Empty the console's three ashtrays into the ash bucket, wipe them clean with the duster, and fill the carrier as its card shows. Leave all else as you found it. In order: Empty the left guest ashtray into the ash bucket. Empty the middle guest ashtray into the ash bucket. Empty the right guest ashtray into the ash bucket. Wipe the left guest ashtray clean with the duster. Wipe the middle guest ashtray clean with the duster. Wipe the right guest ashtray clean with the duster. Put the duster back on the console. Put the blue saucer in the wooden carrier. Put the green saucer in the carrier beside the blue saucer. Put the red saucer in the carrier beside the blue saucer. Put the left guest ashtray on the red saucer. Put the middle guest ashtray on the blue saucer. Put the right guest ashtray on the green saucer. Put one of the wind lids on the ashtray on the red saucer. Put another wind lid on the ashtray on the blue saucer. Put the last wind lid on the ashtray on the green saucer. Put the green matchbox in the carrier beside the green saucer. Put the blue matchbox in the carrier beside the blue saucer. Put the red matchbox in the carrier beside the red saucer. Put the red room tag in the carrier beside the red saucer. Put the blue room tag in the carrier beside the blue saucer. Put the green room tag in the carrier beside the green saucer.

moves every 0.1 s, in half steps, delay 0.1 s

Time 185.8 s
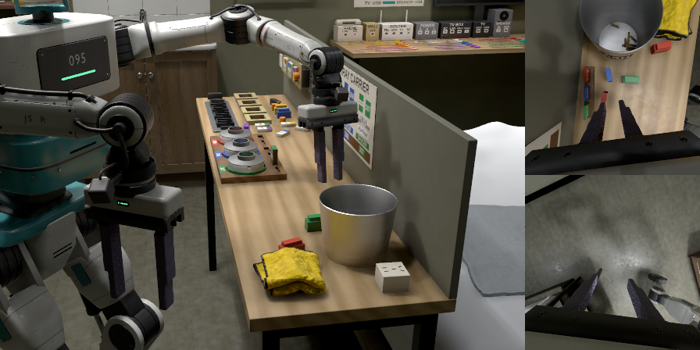C522 R457628435500600500407500536070e382556442 L541636567506599487409500458030e487557631

L529504433497494497500
L518510460497496497500
L511512482
hold
hold
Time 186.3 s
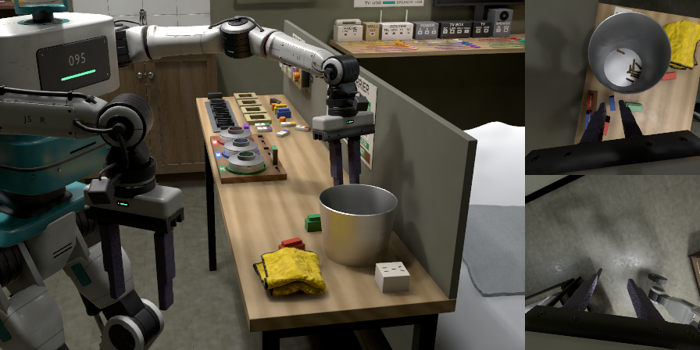C522 R457629435500600500407500536070e382556442 L547638552508598484411500454030e488562613

hold
hold
L500500500
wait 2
L500512500
L500526500
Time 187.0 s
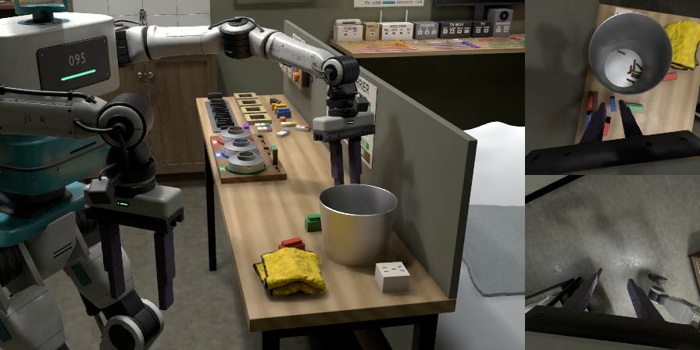C522 R457629435500600500407500536070e382556442 L547638552508598484411500454030e488562614

L500538500
L500542500500502500500
L500538500
L503528500
L500516500
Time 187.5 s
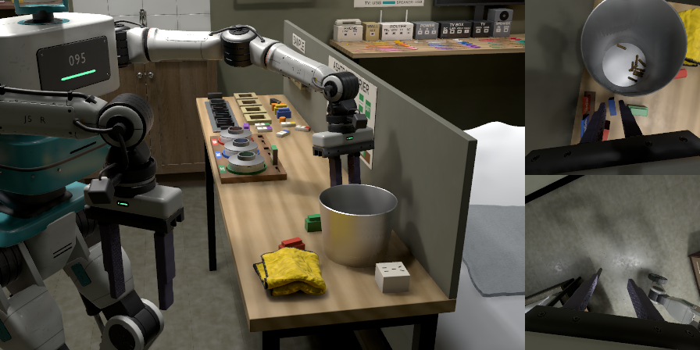C522 R457629435500600500407500536070e382556442 L547647552508598484411500455030e488567612

hold
hold
L501500501500500500480
hold
L500500500
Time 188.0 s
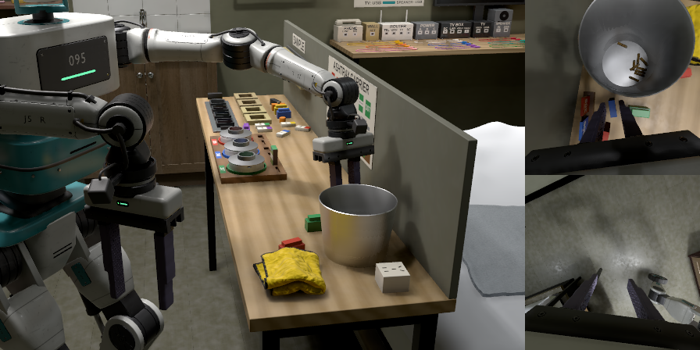C522 R457629435500600500407500536070e382556442 L547649552508598484411500455030e488568612

hold
hold
hold
L500488500
L499472501
L497446511
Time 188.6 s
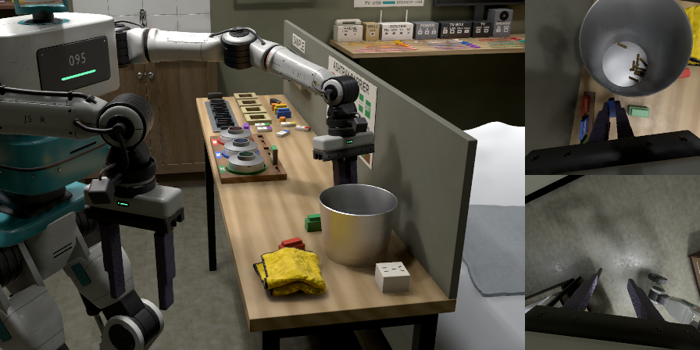C522 R457629435500600500407500536070e382556442 L547647552508598484411500455013e488568612

L493430525500502500500
L482432551500504500500
L471448575501506501500e492456596
L467470592500506503500e488466603
L464488597500508503500
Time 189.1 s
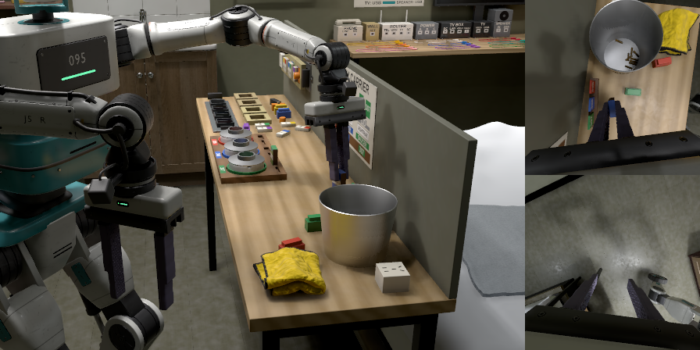C522 R457628435500600500407500536070e382556442 L543632565508598484409501458013e487557628

L464496600501508501500
L464498600501508501500
L464496600501508501500
L464496600501508501500
L464496600501506501500
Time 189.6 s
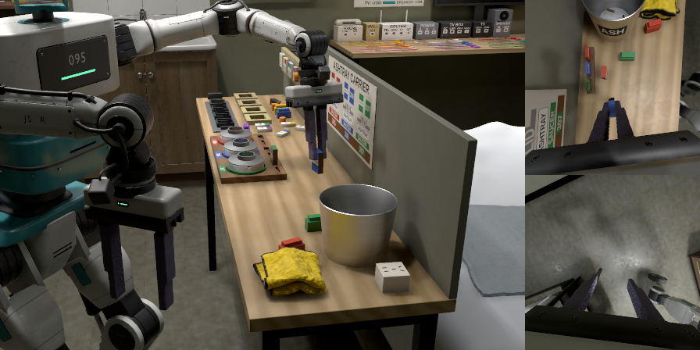C522 R457629435500600500407500536070e382556442 L533630592507598484407501464013e479555657

L464496600500506503500
L465496599500508503500
L465496599501508501500
L465496599501508501500
L464496600500508500500
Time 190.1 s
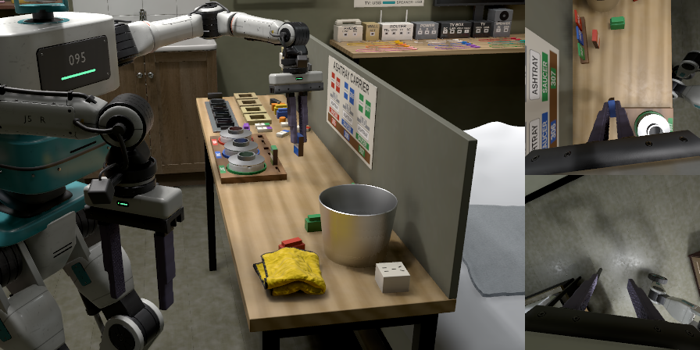C522 R457629435500600500407500536070e382556442 L523629620505598483404500471013e464561679

L462496599501508501500
L464496597501506501500
L465496599501506501500
L465496599501508501500e436538528
L465496599503508500500
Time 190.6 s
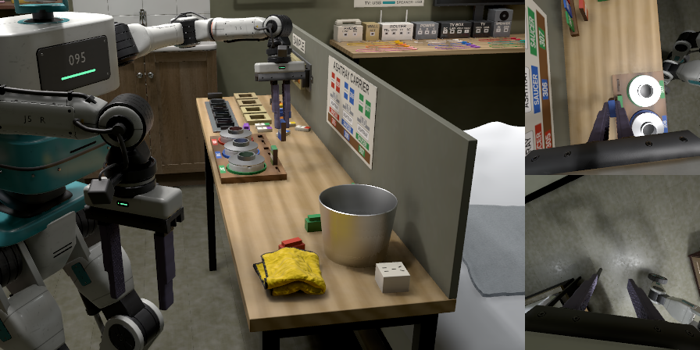C522 R457629435500600500407500536070e382556442 L513627648504598482402500478013e445569692

L465500596501508501500
L469522590501506501500
L474544575500504500500
L483556547
L493556522e486512502
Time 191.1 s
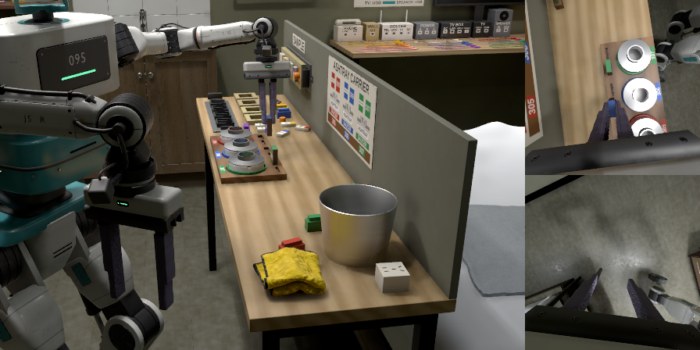C522 R457628435500600500407500536070e382556442 L504633671503598482401500484013e430578697

L498542507503500500500
L500526503
L500516500
L500512500
L500508500
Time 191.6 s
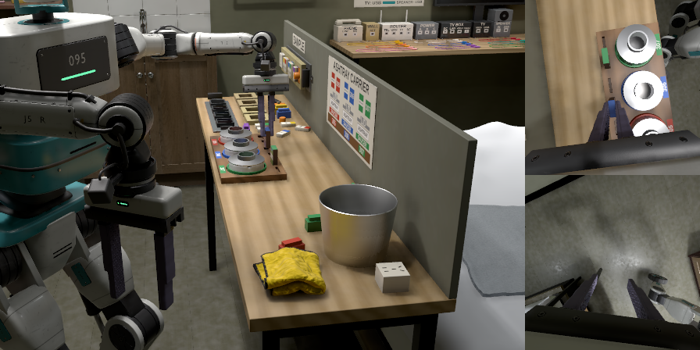C522 R457628435500600500407500536070e382556442 L504642673503598483401500484013e428579697

hold
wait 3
L501500501
L500504503
L500506500
L500508500
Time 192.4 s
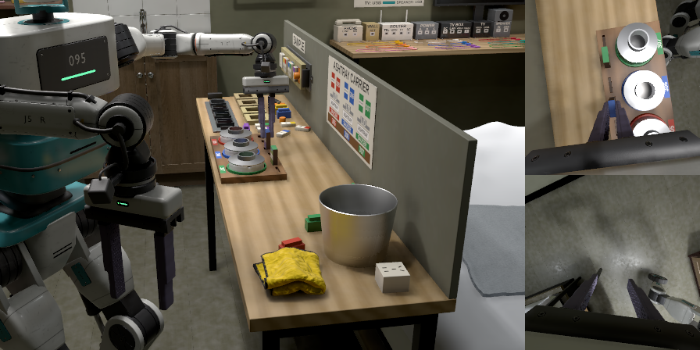C522 R457629435500600500407500536070e382556442 L504643673503598483401500484013e428579697

L500512500
L500514500
L500510500
hold
hold
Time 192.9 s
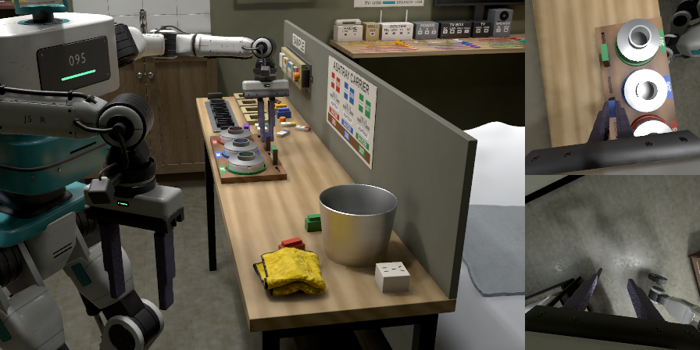C522 R457629435500600500407500536070e382556442 L504646673503598483401500484013e428579697

L500500500500500500510
hold
hold
hold
hold
hold
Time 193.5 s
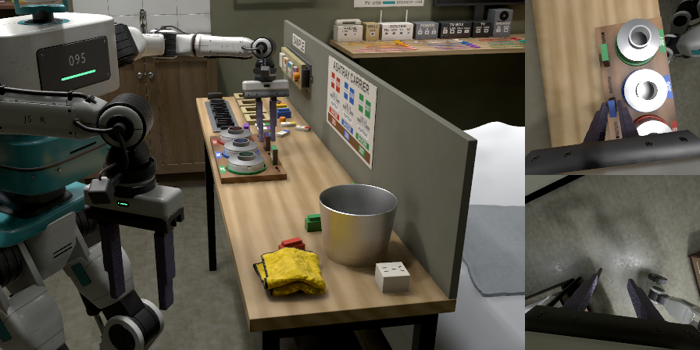C522 R457629435500600500407500536070e382556442 L504646673503598483401500484023e428579697

L500494500
L500480500
L503464492500500500507
L510450475
L520456450503500500500
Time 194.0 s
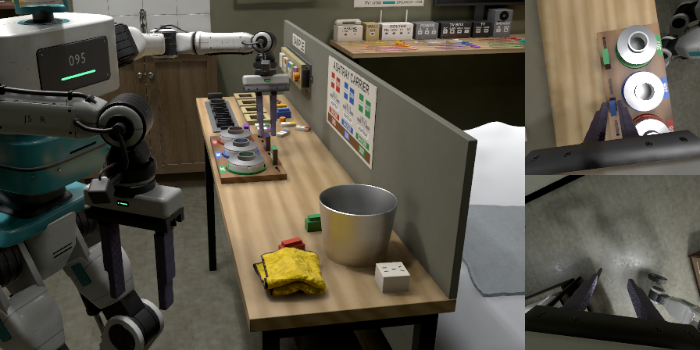C522 R457628435500600500407500536070e382556442 L504641672503598483401500484023e428579697

L532478422504502502500
L539496406504502502500
L539500400504500502500
L539500400506500500500
L542500400
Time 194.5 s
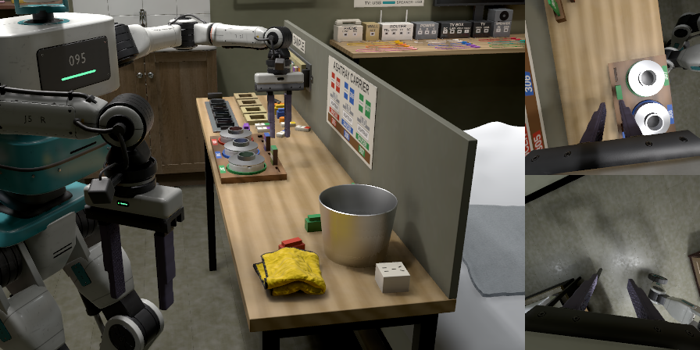C522 R457628435500600500407500536070e383556442 L514636649502599487401500484030e443571693

L542500400503502500500e576460447
L540500402503502500500e575456440
L540498402504500499500
L540498402504500499500
L540500402503502500500
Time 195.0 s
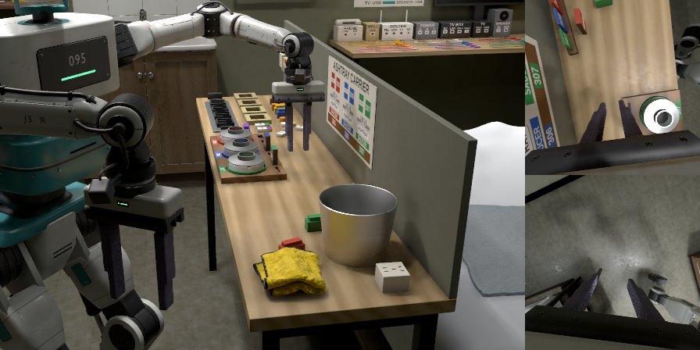C522 R457629435500600500407500536070e382556442 L525636621501600492401500485030e465560677

L542500400503502500500
L542500400504502499500
L539500400504502499500
L539500400504500499500
L540500402504500499500
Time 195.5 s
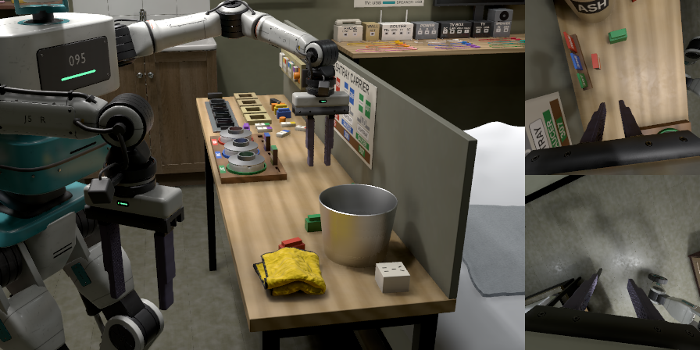C522 R457628435500600500407500536070e382556442 L536636593500600496401499487030e482555651

L539500406504502499500
L537500413
L529502431501500499500
L519508456501500499500
L511510479
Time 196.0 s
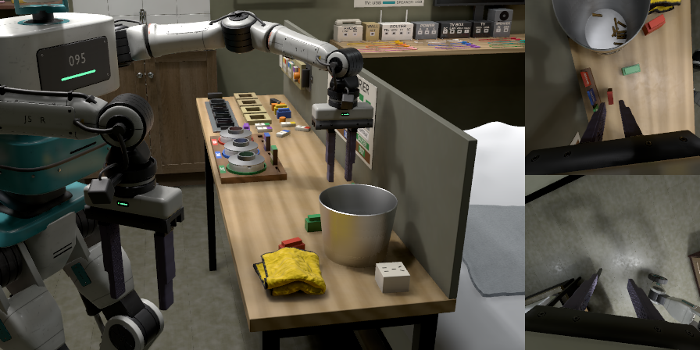C522 R457629435500600500407500536070e382556442 L545637570499600500401499487030e488559620

hold
hold
hold
hold
hold
L500512500500502500500
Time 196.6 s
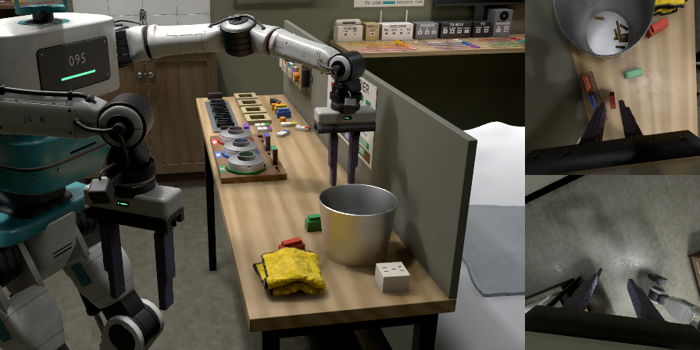C522 R457629435500600500407500536070e382556442 L546638569500600500401500487030e488561616

L500524500500504500500
L500538500
L501544501500502500500
L500540500
L500528500
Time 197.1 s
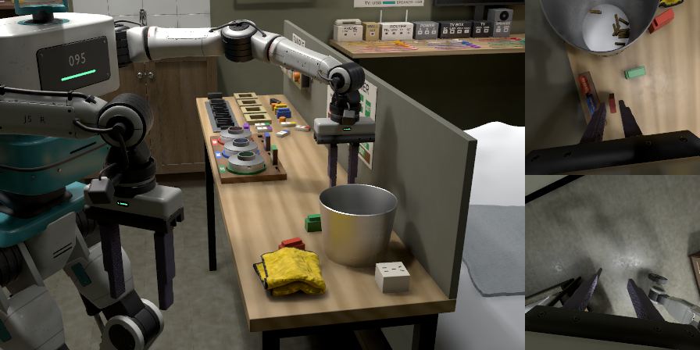C522 R457629435500600500407500536070e382556442 L546645569500600500401500490030e488565615

L500514500
L500504500
hold
L500500500500500500480
hold
hold
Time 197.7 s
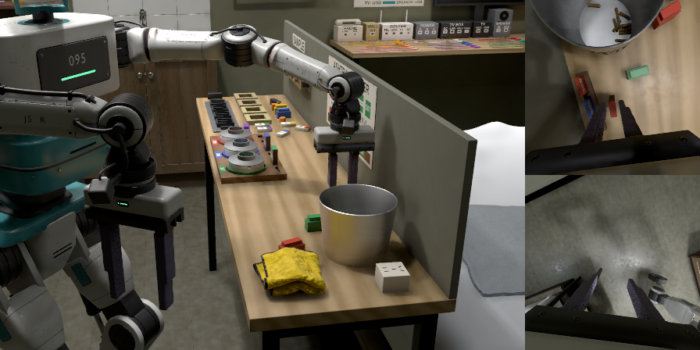C522 R457629435500600500407500536070e382556442 L546649569500600500401500490030e488567615

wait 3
L500500500500500500496
hold
hold
L500488500500500500507
L497472506
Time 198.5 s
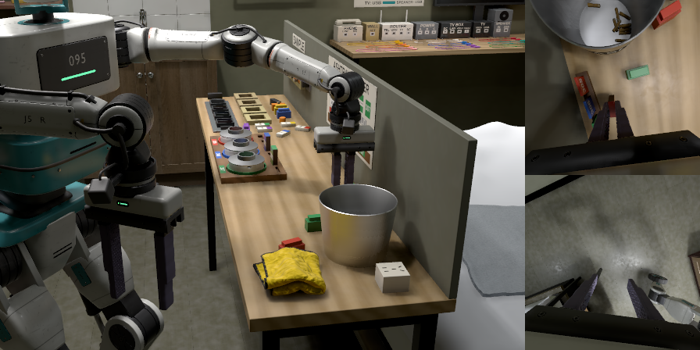C522 R457629435500600500407500536070e382556442 L546649569500600500401500490013e488567615

L490458528
L483452556e499454574
L473464581
L464482597500498503500
L462490604
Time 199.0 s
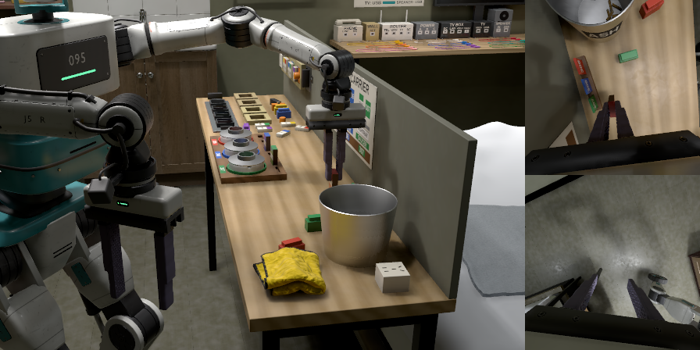C522 R457629435500600500407500536070e383556442 L541639583501600500401501490013e487558630

L462490604501498501500
L462490604
L462488604
L464488603
L464490603501498501500
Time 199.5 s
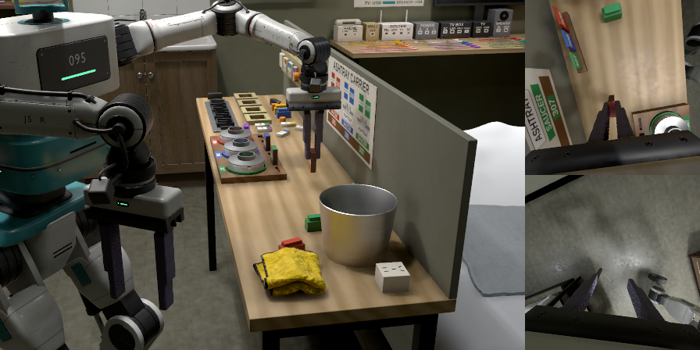C522 R457629435500600500407500536070e382556442 L531636612501600500401501488013e478556660

L464490603
L464488603501498501500
L464488603
L464490603501498501500
L464490603
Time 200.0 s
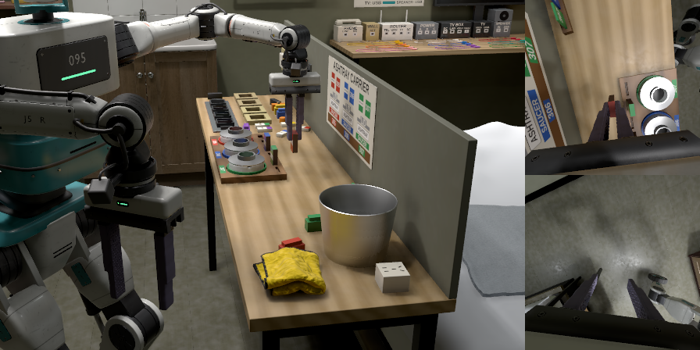C522 R457629435500600500407500536070e382556442 L521633641501600500401501487013e460562682

L464490603
L464488603501498501500
L464488603e441540527
L466488603500498500500e442542523
L465490602e450540516
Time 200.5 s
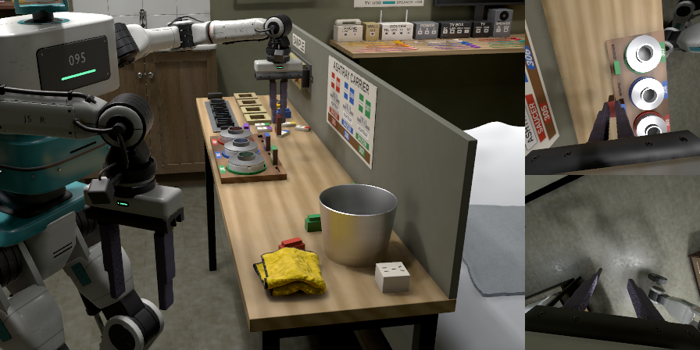C522 R457628435500600500407500536070e382556442 L511630669500600499401500485013e442572693

L464490603501498501500
L464492603
L467510597e461500511
L473530586503498500500e461490511
L482548557
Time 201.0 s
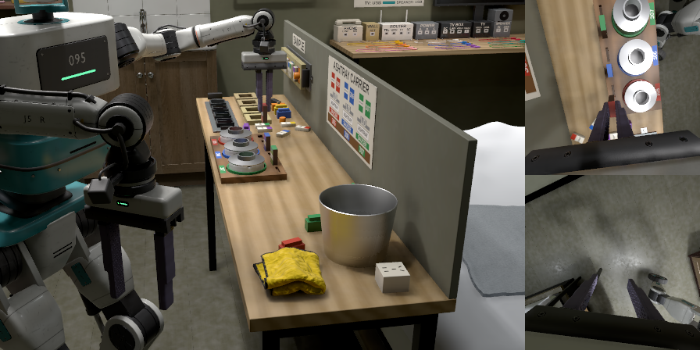C522 R457628435500600500407500536070e382556442 L501630697500600499401500484013e429579697

L490558528
L497548511
L501530504
L501518501
L500512500
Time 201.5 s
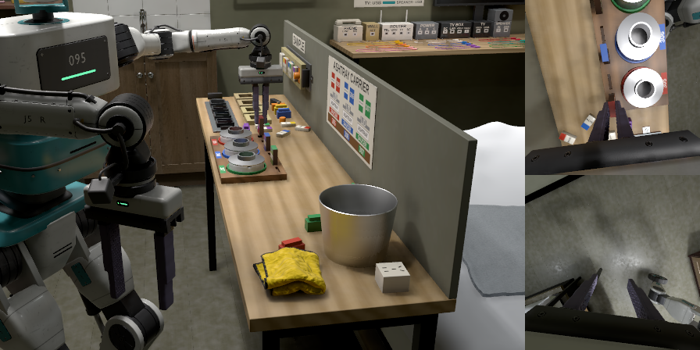C522 R457629435500600500407500536070e382556442 L499642703500600500401500484013e424579698

L499508499
hold
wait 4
L500502500
L500506500
L500510500
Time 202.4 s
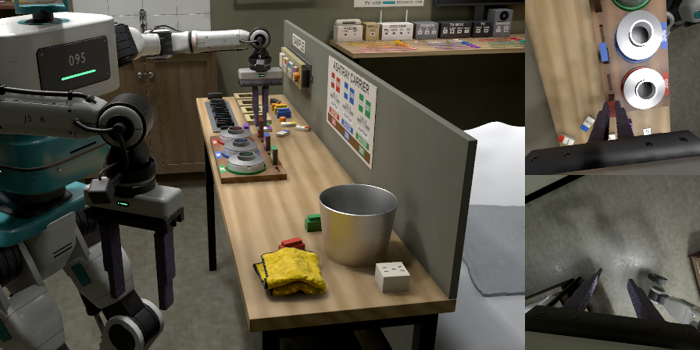C522 R457629435500600500407500536070e382556442 L499643703500600500401500484013e424579698

L501512501
L501514501e501508499
hold
hold
L500500500
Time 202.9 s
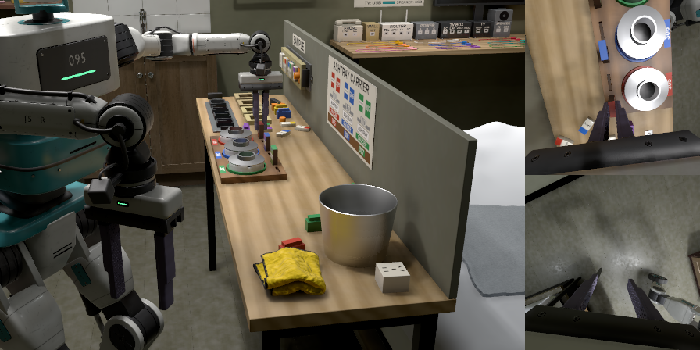C522 R457629435500600500407500536070e382556442 L499646703500600500401500484013e424580698

hold
L500500500500500500510
hold
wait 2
L500498500
L500488500
